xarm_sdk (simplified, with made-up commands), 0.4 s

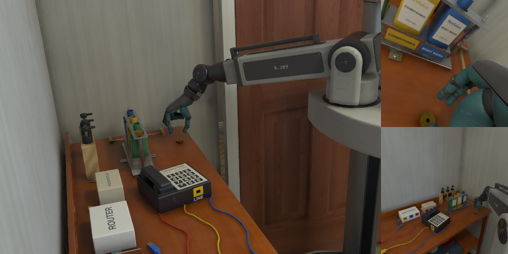R 465 -427 58, -1 1 -100, 88 -48 -1, 36, tips 15 22 122, 23 73 123, 7 74 122, -9 32 78, -19 32 71. Base. Camera 859 1041 666, -27 -89 -37, -95 31 -7
arm.set_servo_cartesian([465.3, -427.4, 58.2, -179.5, -0.3, 61.3])
arm.set_gripper_position(331)
arm.move_thumb(15.1, 22.2, 122.0)
arm.move_index(23.2, 73.3, 123.2)
arm.move_middle(6.5, 73.7, 122.4)
arm.move_ring(-8.6, 31.7, 78.1)
arm.move_little(-18.5, 32.2, 70.6)
base.move(0.0, 0.0, 0.0)

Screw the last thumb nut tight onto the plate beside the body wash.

arm.set_servo_cartesian([463.5, -429.3, 45.8, -179.7, 0.1, 63.8])
arm.move_thumb(15.2, 22.3, 122.0)
arm.move_middle(6.5, 73.6, 122.4)
arm.move_ring(-8.8, 31.6, 77.8)
arm.move_little(-18.3, 32.5, 71.1)
base.move(0.1, -0.1, 0.0)
